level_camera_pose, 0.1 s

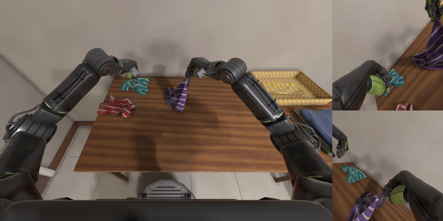R 110 352 490, -31 88 35, -27 -43 86, 0, tips 16 41 125, 22 51 126, 3 48 126, -13 47 121, -27 49 109. L -157 370 487, 0 97 24, -31 23 -92, 4, tips 14 -37 125, 21 -57 125, 4 -57 125, -13 -58 122, -28 -59 110. Base. Head 0 52. Camera 1354, 0 79 61, 100 0 0
R527588372469588535473457586000t500500500i500500500m500500500r500500500l500500500 L461592372500597524469523408004t500500500i500500500m500500500r500500500l500500500 B500500500 E500500

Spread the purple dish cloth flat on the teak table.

R528580369468588534479458588000t501521492i498489495m501493497 E501500
